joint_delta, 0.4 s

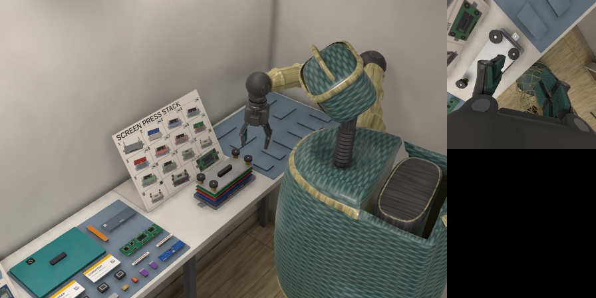R joints 107 77 85 140 101 94 134, 463 -310 189, 0 0 -100, -94 -33 0, 70. Torso joints 644. Base. Camera -268 1083 1306, 43 -68 -59, -85 -53 1

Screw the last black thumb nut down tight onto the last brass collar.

R515502507505523512506500 B500500500
